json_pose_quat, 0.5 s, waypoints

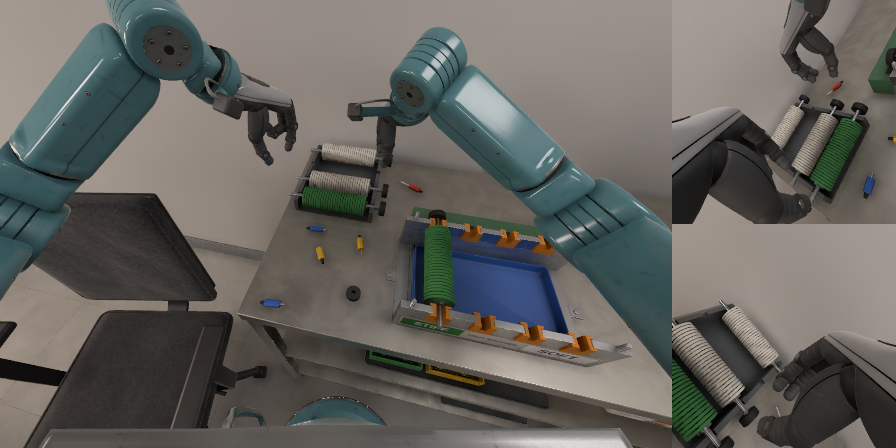R 585 -98 1033, 0 0 -100, 100 -3 0, 30, tips 15 24 124, 21 69 126, 4 70 125. L 526 102 1083, 0 0 -100, -80 60 0, 19, tips 15 -23 124, 15 -70 126, 6 -43 75. Base. Head 0 52. Camera 144 2 1358, 62 0 -78, 0 -100 0
{"right": {"position": [0.585, -0.098, 1.033], "rotation": [0.001, 0.719, 0.695, -0.001], "gripper": 0.030, "thumb": [0.015, 0.024, 0.124], "index": [0.021, 0.069, 0.126], "middle": [0.004, 0.070, 0.125]}, "left": {"position": [0.526, 0.102, 1.083], "rotation": [0.001, 0.448, -0.894, 0.002], "gripper": 0.019, "thumb": [0.015, -0.023, 0.124], "index": [0.015, -0.070, 0.126], "middle": [0.006, -0.043, 0.075]}, "base": [0.000, 0.000, 0.000], "head": [-0.001, 0.901]}

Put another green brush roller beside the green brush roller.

{"right": {"position": [0.584, -0.100, 1.033], "rotation": [0.001, 0.719, 0.695, 0.000], "middle": [0.004, 0.069, 0.125]}, "left": {"position": [0.525, 0.100, 1.083], "rotation": [0.000, 0.448, -0.894, 0.001], "thumb": [0.015, -0.022, 0.124]}, "base": [-0.003, 0.050, 0.072]}
